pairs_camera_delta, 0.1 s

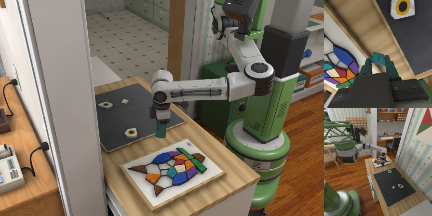R -4 95 1215, -2 83 55, -19 -55 81, 36. Base. Camera 818, 3 -84 -55

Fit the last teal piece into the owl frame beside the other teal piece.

position x=+6 y=+31 z=-46 rotation rx=-1.0 ry=+16.5 rz=+11.3 grip=-6 | base forward=+0 left=+0 turn_left=+0.0
